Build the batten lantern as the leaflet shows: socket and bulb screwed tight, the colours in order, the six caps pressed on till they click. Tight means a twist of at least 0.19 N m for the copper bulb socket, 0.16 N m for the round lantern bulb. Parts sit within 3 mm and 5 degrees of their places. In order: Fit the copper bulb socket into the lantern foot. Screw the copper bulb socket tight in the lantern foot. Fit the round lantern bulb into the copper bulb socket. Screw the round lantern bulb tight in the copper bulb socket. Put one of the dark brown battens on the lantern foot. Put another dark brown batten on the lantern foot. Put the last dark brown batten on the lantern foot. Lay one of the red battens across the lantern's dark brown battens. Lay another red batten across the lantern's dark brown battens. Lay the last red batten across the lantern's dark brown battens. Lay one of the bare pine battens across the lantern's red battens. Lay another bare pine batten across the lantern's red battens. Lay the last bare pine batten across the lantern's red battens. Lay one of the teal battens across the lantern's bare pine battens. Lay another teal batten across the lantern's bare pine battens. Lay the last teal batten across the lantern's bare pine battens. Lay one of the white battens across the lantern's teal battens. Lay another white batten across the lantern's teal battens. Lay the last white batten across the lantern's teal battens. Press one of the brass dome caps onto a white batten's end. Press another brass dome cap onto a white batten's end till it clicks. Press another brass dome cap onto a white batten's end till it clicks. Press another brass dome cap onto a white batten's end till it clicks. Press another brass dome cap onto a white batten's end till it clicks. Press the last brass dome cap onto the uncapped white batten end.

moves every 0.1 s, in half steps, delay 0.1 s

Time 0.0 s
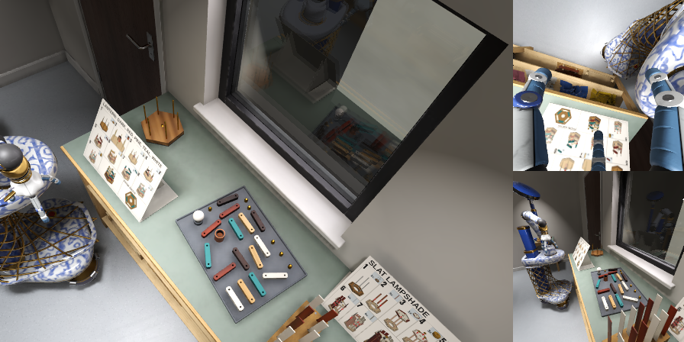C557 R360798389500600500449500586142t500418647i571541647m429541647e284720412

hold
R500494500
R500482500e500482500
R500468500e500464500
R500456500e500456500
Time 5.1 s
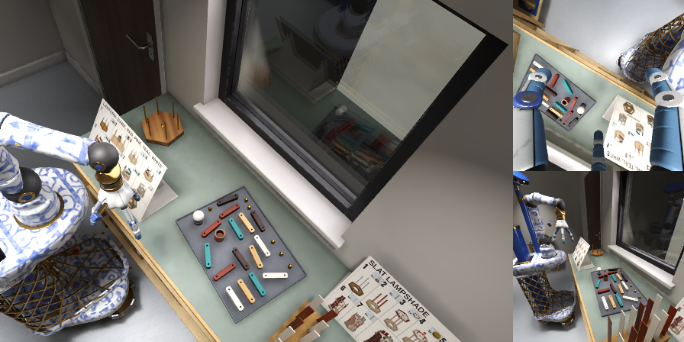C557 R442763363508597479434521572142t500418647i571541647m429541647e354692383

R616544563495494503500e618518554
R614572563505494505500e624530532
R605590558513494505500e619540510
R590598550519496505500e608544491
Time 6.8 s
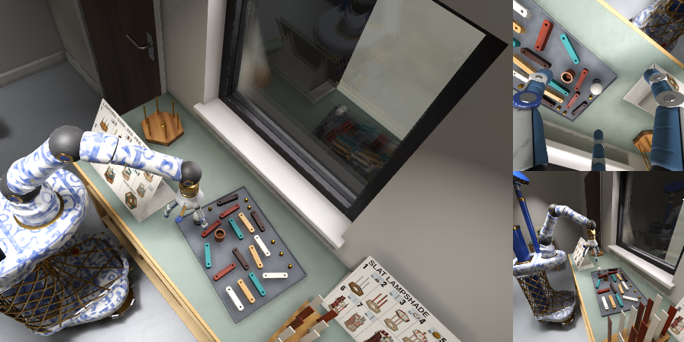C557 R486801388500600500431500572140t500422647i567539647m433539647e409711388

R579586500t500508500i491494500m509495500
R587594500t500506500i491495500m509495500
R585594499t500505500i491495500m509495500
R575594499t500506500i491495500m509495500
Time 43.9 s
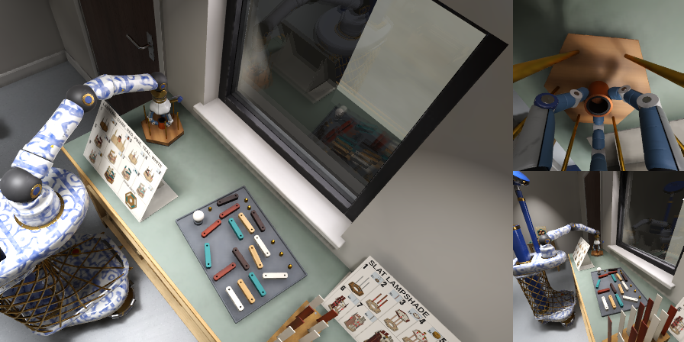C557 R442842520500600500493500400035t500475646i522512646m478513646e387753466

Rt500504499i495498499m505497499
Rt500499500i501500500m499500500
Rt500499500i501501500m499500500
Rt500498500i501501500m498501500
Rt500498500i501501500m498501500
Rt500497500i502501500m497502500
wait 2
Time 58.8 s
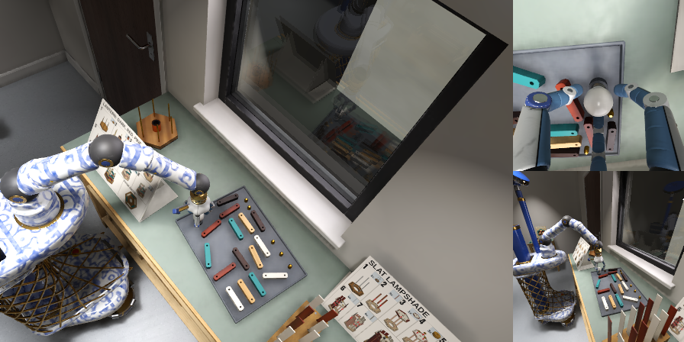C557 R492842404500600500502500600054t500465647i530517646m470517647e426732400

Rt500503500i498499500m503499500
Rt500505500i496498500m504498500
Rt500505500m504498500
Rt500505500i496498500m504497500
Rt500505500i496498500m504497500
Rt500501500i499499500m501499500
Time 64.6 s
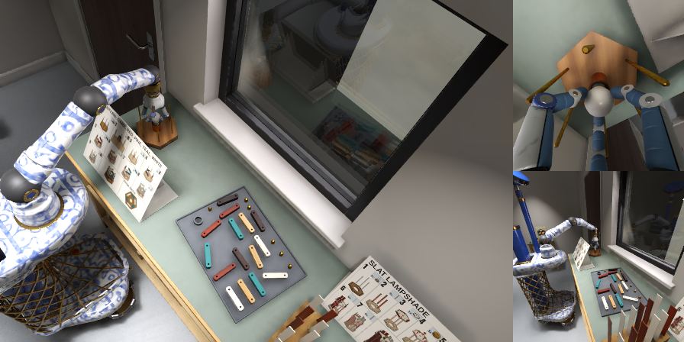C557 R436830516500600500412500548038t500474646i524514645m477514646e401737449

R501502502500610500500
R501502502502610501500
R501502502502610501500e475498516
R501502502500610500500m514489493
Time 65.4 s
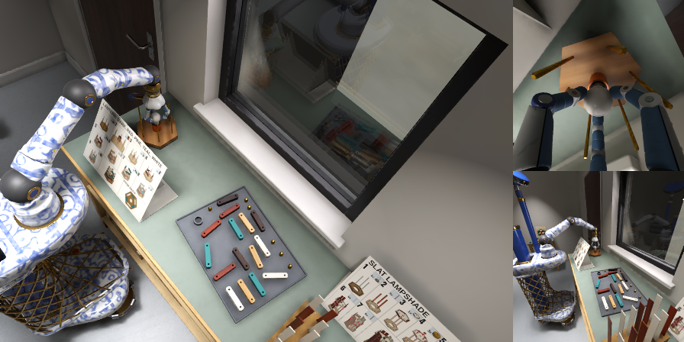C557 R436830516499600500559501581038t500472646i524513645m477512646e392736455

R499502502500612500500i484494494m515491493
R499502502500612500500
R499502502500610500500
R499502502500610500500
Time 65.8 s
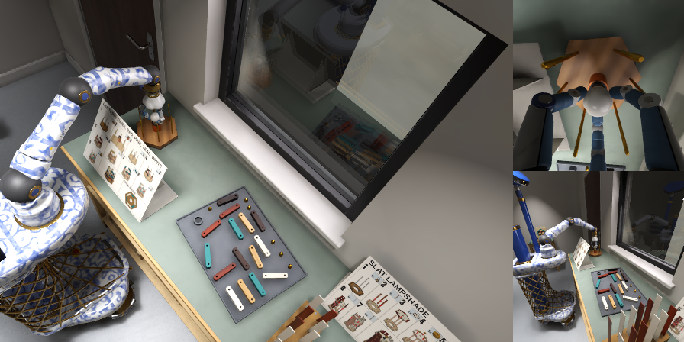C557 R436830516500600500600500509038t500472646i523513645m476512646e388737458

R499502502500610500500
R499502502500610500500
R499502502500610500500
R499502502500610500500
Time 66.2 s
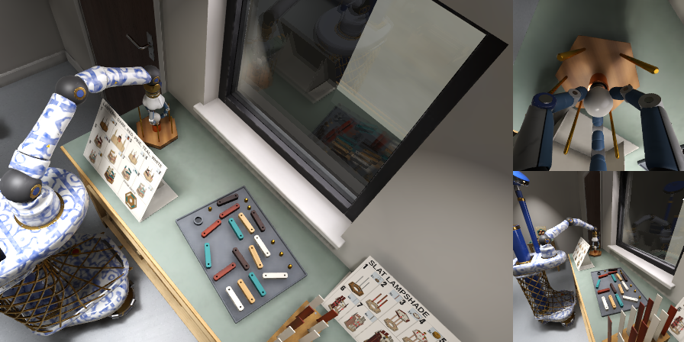C557 R436830516500600500573500432038t500473646i523514645m475513646e384739460

R499502502500610500500
R499502502500606500500i486491494m517490492
R499502502500588500500
R499502502500562500500e487512511
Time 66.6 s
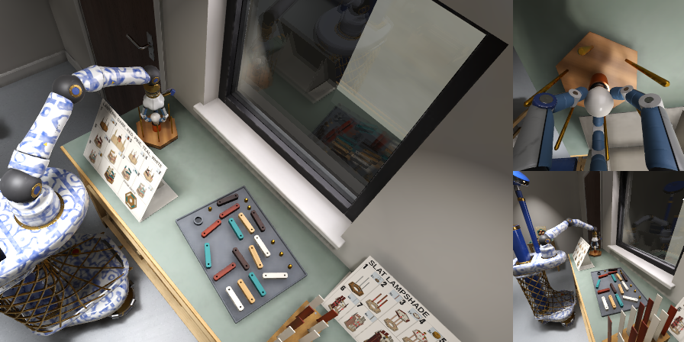C557 R437830516500600500501500400038t500474646i523514646m476514646e381741463

R499502502500532500500
R499502502500510500500
hold
hold
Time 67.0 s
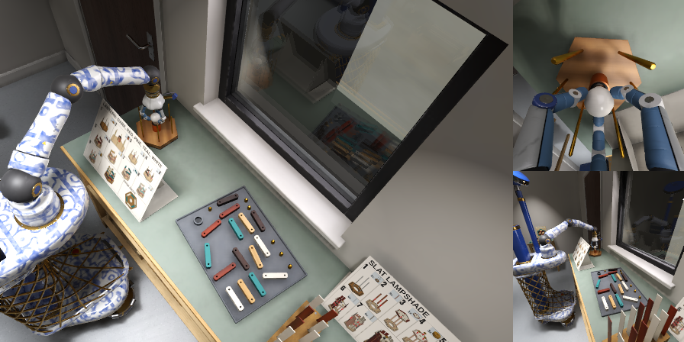C557 R437830516500600500479500402038t500474646i524514646m476514646e379742464

Rt500506498i492495497m508494497
Rt500499500i499500500m501500500
Ri501500500m499500500
Rt500498500i501500500m499500500
Rt500498500i501500500m498500500
Rt500497500i502501500m498501500
Rt500497500i503501500m497502500
Ri503501500m498501500
Rt500498500i501501500
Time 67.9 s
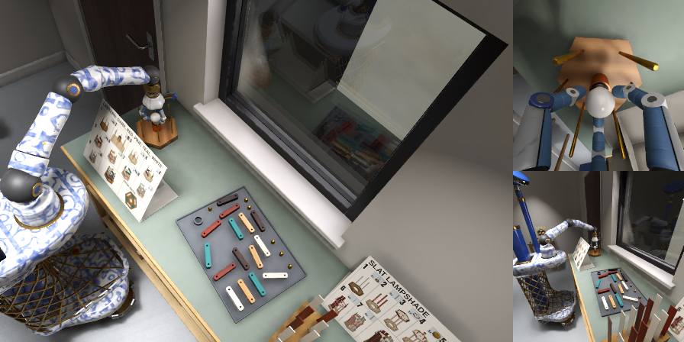C557 R436831516500600500480500402048t500469646i528516646m472516646e379742464

Rt500498500i501500500m499501500
R500500500500488500500t500497500i501500500
R500498500500466500500m499501500
R501498498500438500500
R501498498500410500500
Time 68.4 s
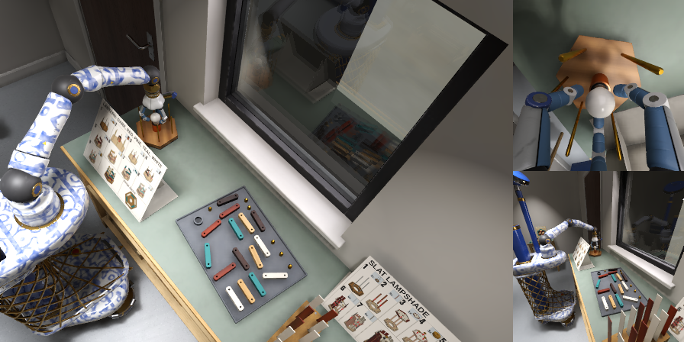C557 R437831516500600500492500400052t500466646i529517646m471517646e379742464

R500498500500394500500m499500500
R500498500502390501500
R500498500502390501500
R501498498501390498500
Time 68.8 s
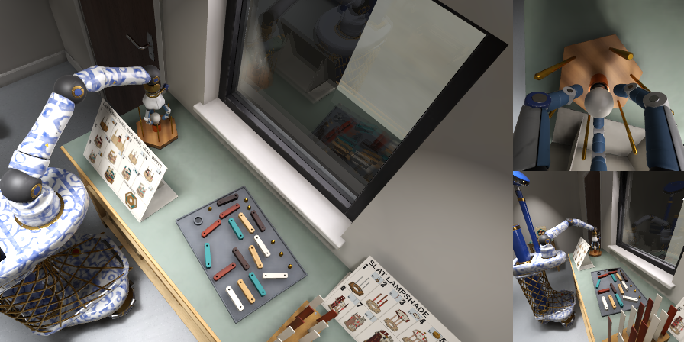C557 R436830516500600500563500422053t500466646i530517646m470517646e383739461

R500498500501388498500
R500498500500388500500
R502498499500390500500
R500498500500390500500
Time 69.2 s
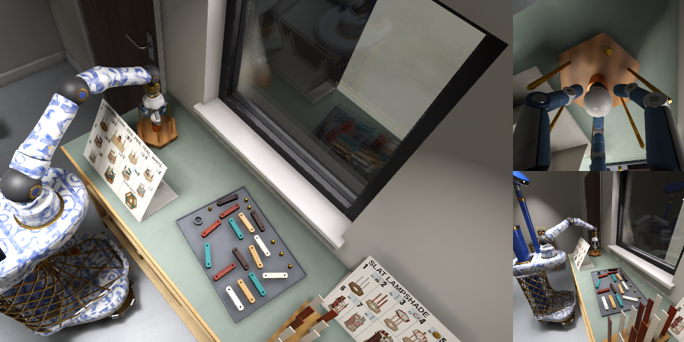C557 R436830516500600500600500496053t500466646i530517646m470517646e387737458

R500498500500390500500
R502498501500390500500
R502498499500390500500
R500498500500390500500
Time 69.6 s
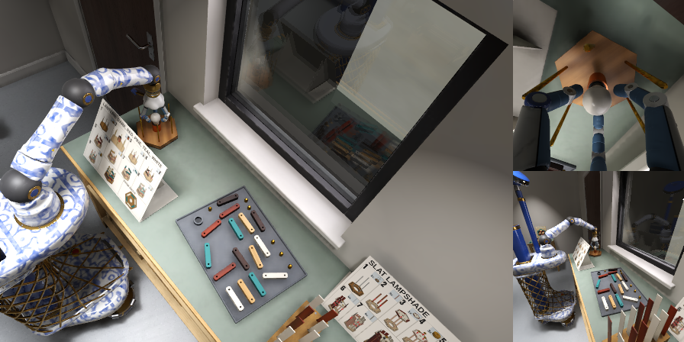C557 R437830516500600500569500572053t500466646i530517646m470517646e391736456

R500498500500390500500
R500498500501390498500
R501498498501390498500
R501498498500390500500e515500491
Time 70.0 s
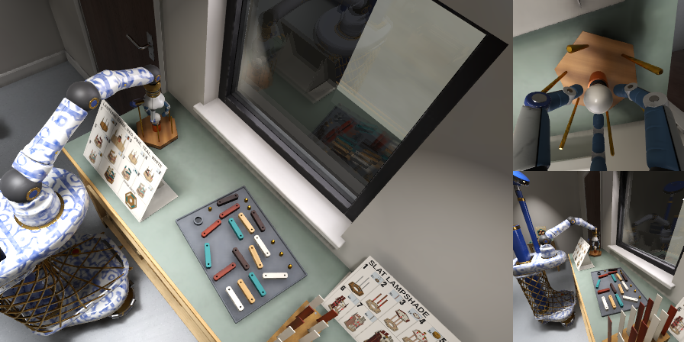C557 R437830516500600500491500600053t500466646i530517646m470517646e396736453

R500500500500390500500
R500500500500390500500
R500498500500390500500
R501498498500390500500
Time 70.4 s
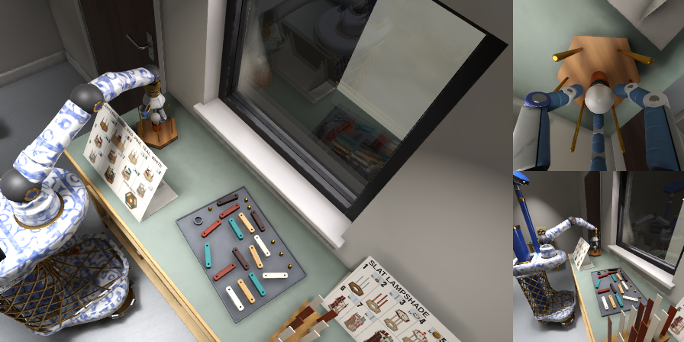C557 R437830516500600500419500559053t500466646i530517646m470517646e399736450

R501498498501390498500
R498498499501390498500
R500500500500402500500
R500500500500424500500
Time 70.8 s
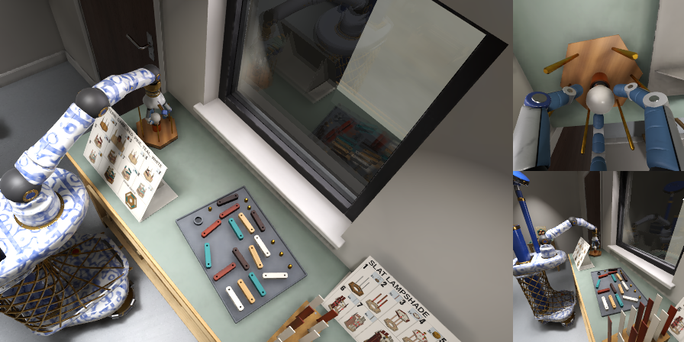C557 R436829516500600500402500479053t500466646i530517646m470517646e404737447

R500498500500452500500
R501498498500480500500
hold
hold
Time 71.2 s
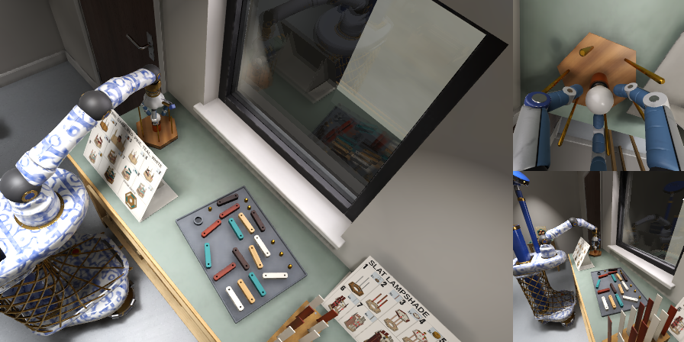C557 R437829516500600500418500443053t500466646i530517646m470517646e406738446

hold
R498500499t500504500i496498500m504498500
Rt500508500
Rt500503501
R498498499500504500500t500503500i496498500m504498500
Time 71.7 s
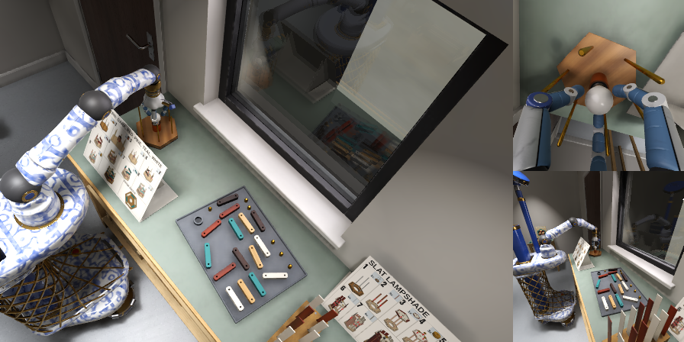C557 R436829516500600500418500443047t500469646i527516646m472516646e406738446

R500498500500524500500t500503500m504498500
R500500500500548500500t500503500i497498500m504498500
R500500500500576500500t500504499i494497498m505496498
R500500500500600500500t500509497i487493495m512491495
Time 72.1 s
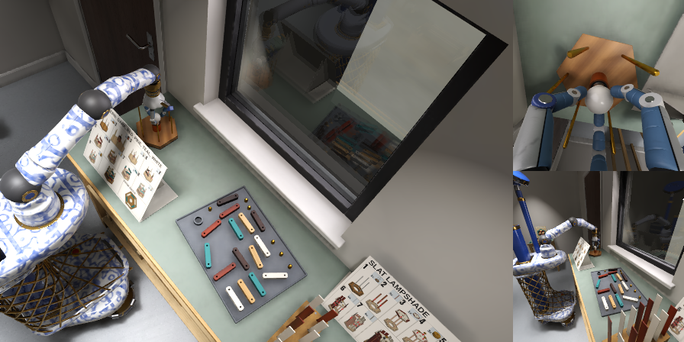C557 R436829516500600500409500459042t500472647i525514647m475516647e405737447

R500502500500610500500t500513495i482491492m517488492
R500500500500610500500t500513495
R500500500499610502500
R499500502499610502500
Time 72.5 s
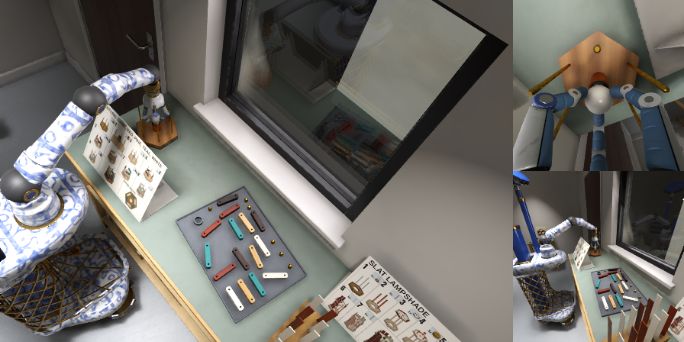C557 R436829516500600500407500537039t500473646i524513646m476515646e401736449

R499500502500610500500
R499500502500612500500
R499500502500612500500
R499500502500610500500
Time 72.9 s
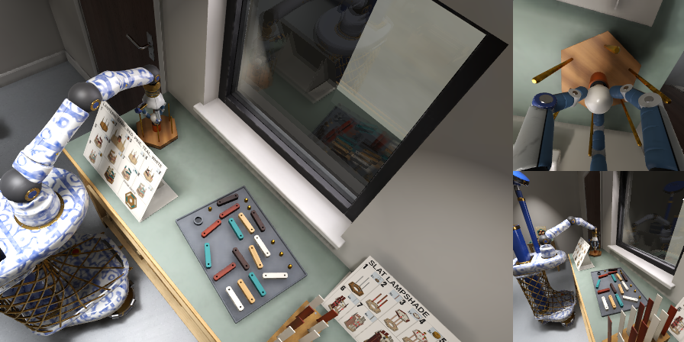C557 R436829516500600500467500594039t500473646i524513646m476514646e396735452

R499500502502610501500
R501500502502610501500
R501500502499610502500
R499500502499610502500
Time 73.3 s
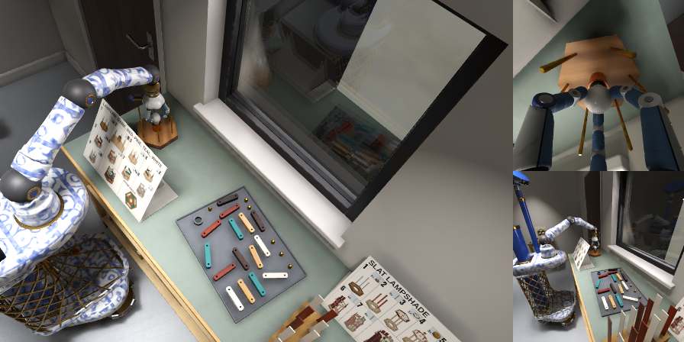C557 R436829516500600500549500587039t500473646i524513646m476513646e392735454

R499500502500610500500i483493493m516492493e475504516
R500500500500610500500
R499500502500612500500
R500500500500612500500
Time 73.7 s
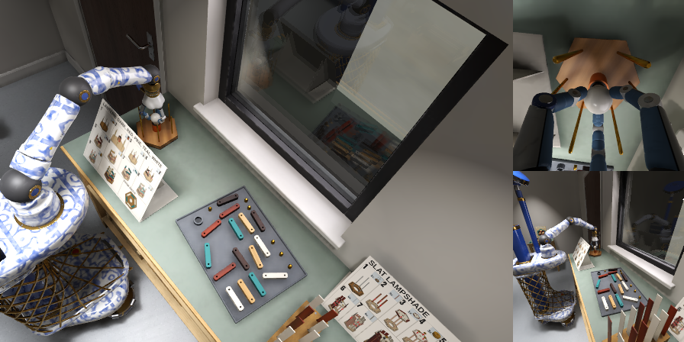C557 R436830516500600500598500521039t500473646i523513646m475514646e388737458

R500500500500610500500
R500500500500610500500
R500500500500610500500
R500500500500610500500
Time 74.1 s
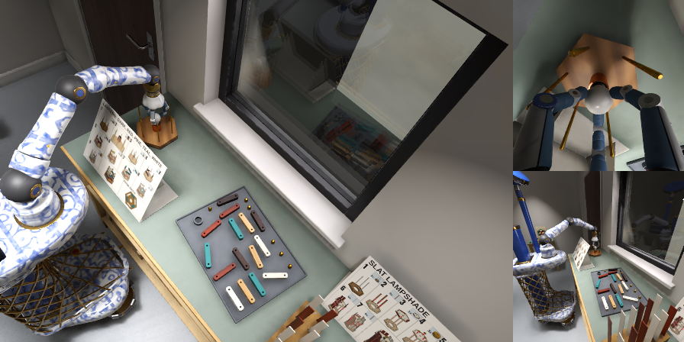C557 R436830516500600500580500440039t500473646i523514646m475514646e384738460

R500500500500610500500i484491493m517491492
R498500499500606500500
R498500501500588500500
R498500501500562500500
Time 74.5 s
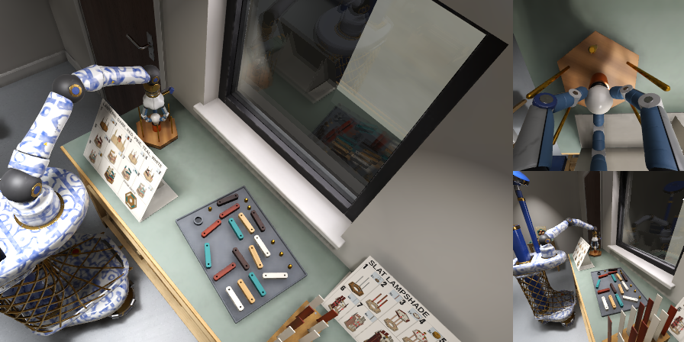C557 R436830516500600500510500400039t500473646i524513646m476514646e380740463

R498500501500532500500
hold
hold
R500500500499500502500t500509497i487493495m512493495
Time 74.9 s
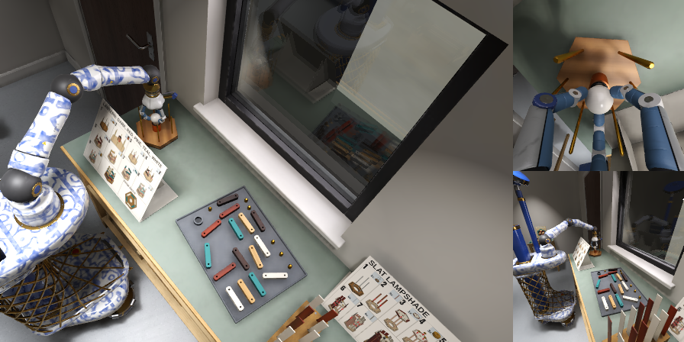C557 R436830516500600500480500402039t500474646i524513646m476515646e379741464

Rt500503499i495498499m504497499
Rt500499500i501500500m499500500
Rt500499500i501501500m499501500
Rt500498500i501501500m499501500
Rt500498500i501501500m498501500
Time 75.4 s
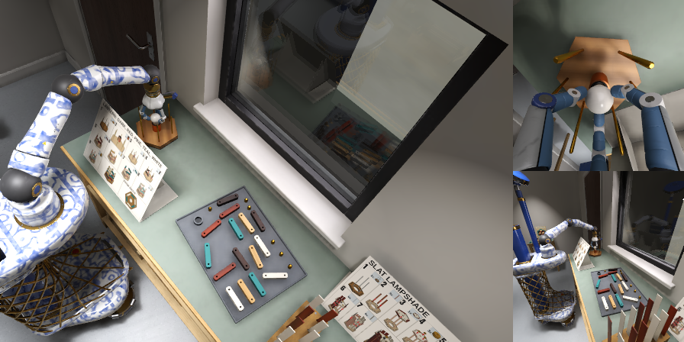C557 R436830516500600500480500402043t500472646i527515646m475516646e379741464

Rt500495500i503502500m496502500
Rt500495500i504503500m496501500
R500500500i503502500
Ri501501500
R500500500500496500500
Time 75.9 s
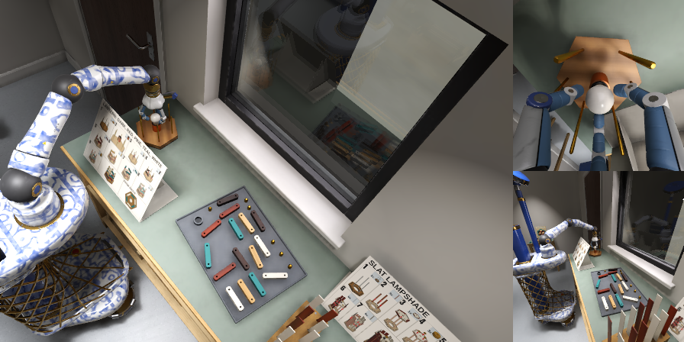C557 R436830516500600500480500402052t500466646i530517647m471517646e379741464

R500500500501476498500
R500498500501452498500e499496498
R501498498500424500500
R500500500500400500500
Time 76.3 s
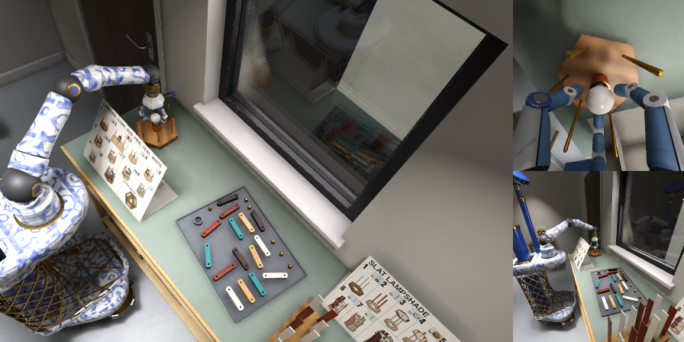C557 R436830516500600500499500400053t500466646i530517647m470517646e379741463

R500500500500390500500
R501498498502390501500
R501498498502390501500
R500498500501390498500
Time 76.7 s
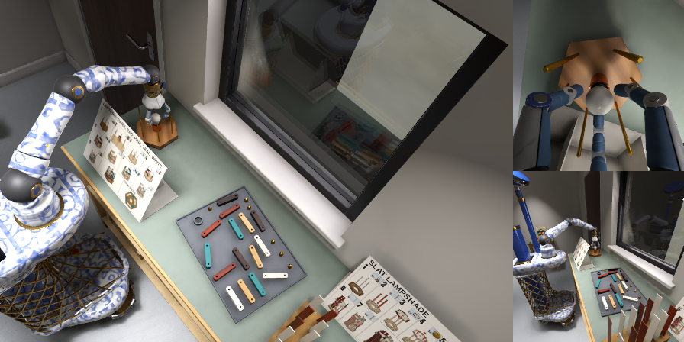C557 R436830516500600500571500430053t500466646i530517647m470517646e383739461

R500498500501390498500
R500500500500390500500
R502500499500390500500
R502500499500390500500
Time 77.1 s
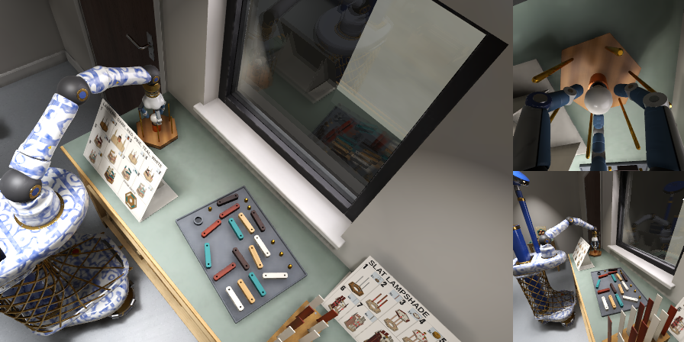C557 R436830516500600500600500507053t500466646i530517647m470517646e387737458

R500498500500390500500
R500498500500390500500
R500500500500390500500
R500500500501390498500
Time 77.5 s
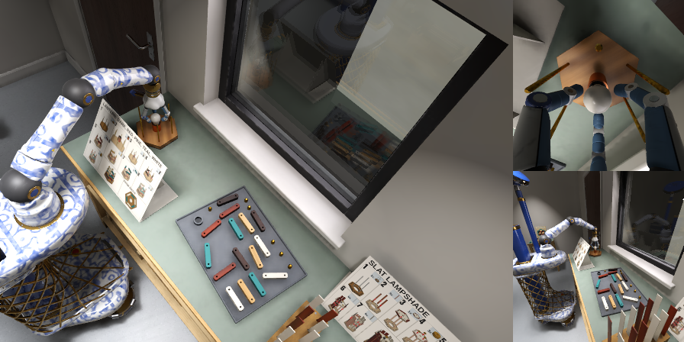C557 R436830516500600500561500579053t500466646i530517647m470517646e392736455

R500500500501390498500
R501500498500390500500
R501500498500390500500e515502491
R501500498500390500500
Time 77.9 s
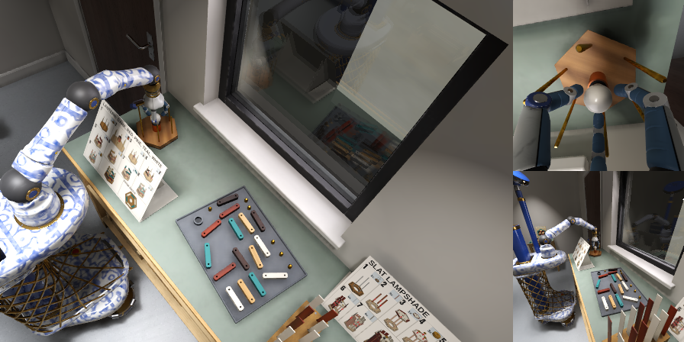C557 R436830516500600500481500598053t500466646i530517647m470517646e396736452

R498498499500390500500
R500500500500390500500
R500500500501388498500
R500498500501388498500
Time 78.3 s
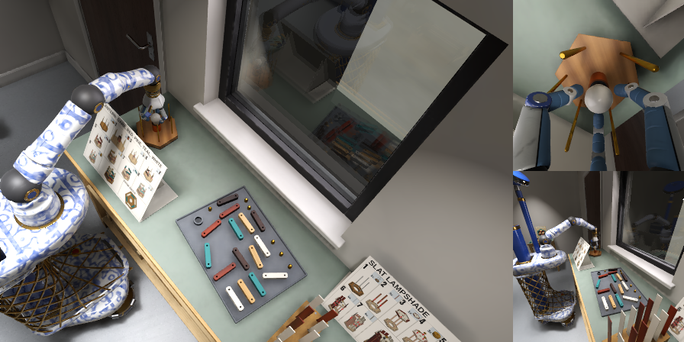C557 R436830516499600500414499550053t500466646i530517647m470517646e400736450

R501498498501390498500
R501500498500394500500
R500500500500414500500
R502500501500438500500
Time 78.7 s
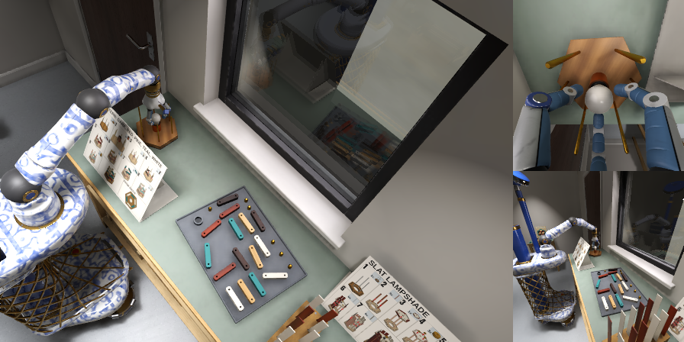C557 R436830516500600500405500469053t500466646i530517647m470517646e404737447

R500500500500468500500
hold
hold
R498500499500500500500t500502500i498499500m502499500
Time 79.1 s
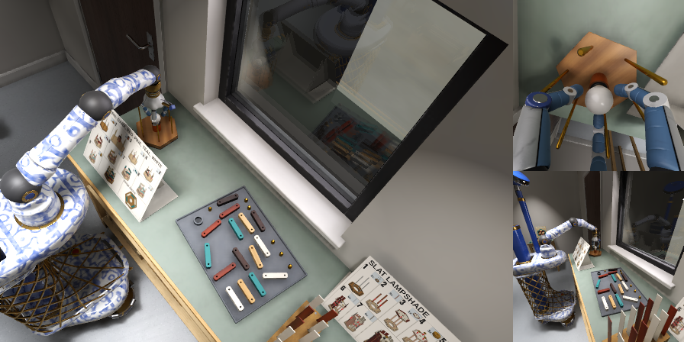C557 R436830516500600500418500443053t500466646i530517647m470517646e406738446

Rt500504500i496498500m504498500
R498498499t500504500i496498500
R498498499500504500500t500504500i496498500m504498500
R498500499500524500500t500504500i496497500m504497500
R500500500500550500500t500501500i498499500m501499500
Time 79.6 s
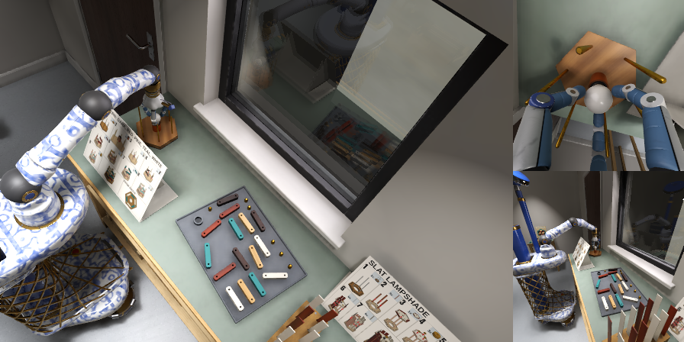C557 R436830516500600500417500444044t500470646i526515647m474515646e405738446

R500500500500578500500t500505498i493496497m506496497
R500500500500602500500t500510496i486493494m513492494
R500500500500612500500t500514495i482491492m517489492
R500500500500612500500m516490493
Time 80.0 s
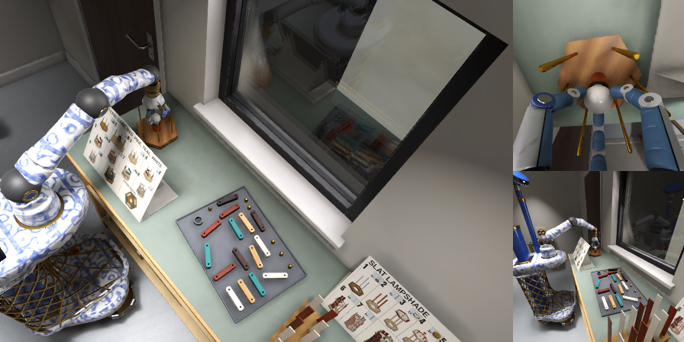C557 R436830516500600500400500497040t500472646i524513646m476514646e403737448

R500498500500612500500
R500498500500612500500
R498498501501612502500
R498498501501614502500
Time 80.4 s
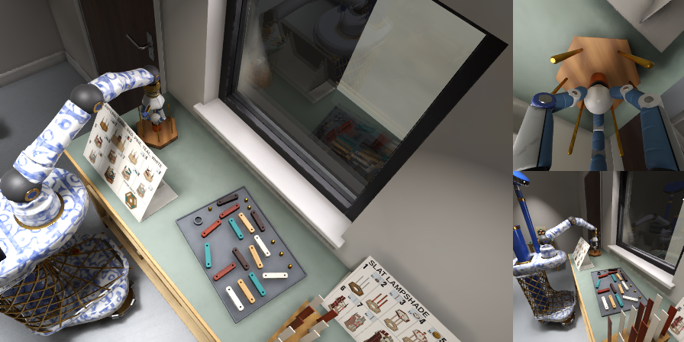C557 R436830516500600500433500574039t500473646i524513646m477514646e398736451

R500498500500614500500
R498498501500612500500
R498500499499612502500
R500500500499612502500
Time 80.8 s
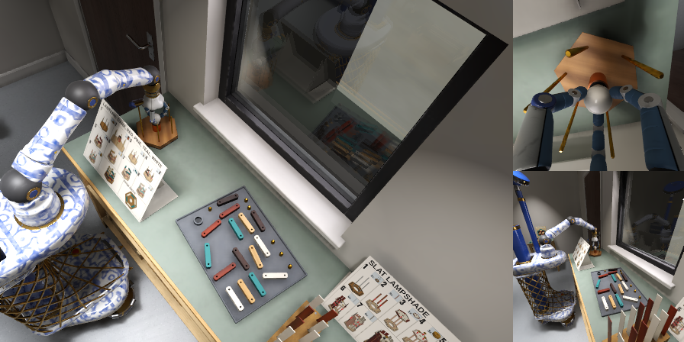C557 R436830516500600500513500599038t500472646i523513646m476513646e394735453

R498498501500612500500
R498498501500612500500
R498500499502612501500e475502516
R498500499502614501500
